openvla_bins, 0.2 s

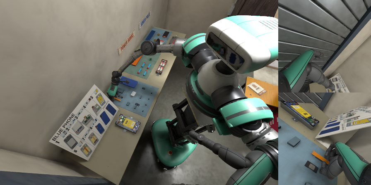R -205 53 1156, -1 61 79, -41 72 -56, 9, tips 17 30 106, 18 64 108, 7 44 74, -10 40 66, -22 39 59. L 100 140 281, -81 -12 58, 47 -72 51, 96, tips 15 12 123, 21 -106 124, 4 -106 125, -13 -107 122, -28 -104 102. Base. Camera 1000, -2 -55 -83

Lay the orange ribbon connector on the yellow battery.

128 129 129 128 128 128 24 128 128 128 128 128 128 128 128 128 128 128 128 128 128 128 128 128 128 128 128 128 255 128 128 128 128 128 128 128 128 128 128 128 128 128 128 128 128 128 128
